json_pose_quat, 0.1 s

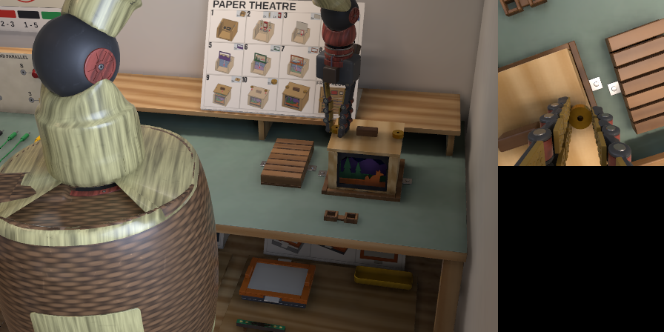R 503 -456 941, 0 1 -100, 53 85 0, 23. Base. Camera -913 -274 1708, 85 2 -52, -1 -100 -5
{"arm": {"position": [0.503, -0.456, 0.941], "rotation": [0.002, -0.275, -0.961, -0.003], "gripper": 0.023}, "base": [0.000, 0.000, 0.000]}

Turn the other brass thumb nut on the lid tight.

{"arm": {"position": [0.503, -0.457, 0.942], "rotation": [0.002, -0.272, -0.962, -0.002], "gripper": 0.034}}
